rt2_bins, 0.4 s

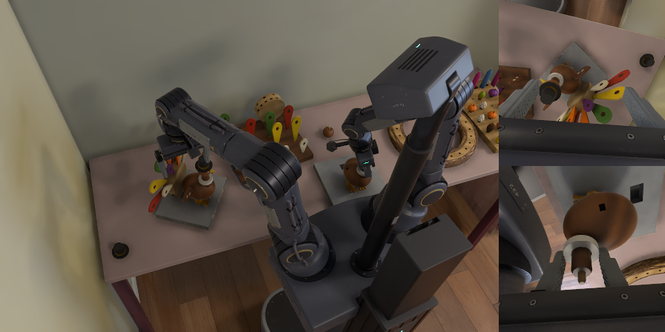R 236 -167 152, -11 -29 -95, 94 -34 0, 43. L 344 381 340, 0 0 -100, 0 100 0, 110. Base. Camera -413 538 1318, 55 -25 -79, -42 -91 0

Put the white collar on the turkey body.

0 128 129 128 128 128 128 121 128 128 128 128 128 128 0 128 128 128
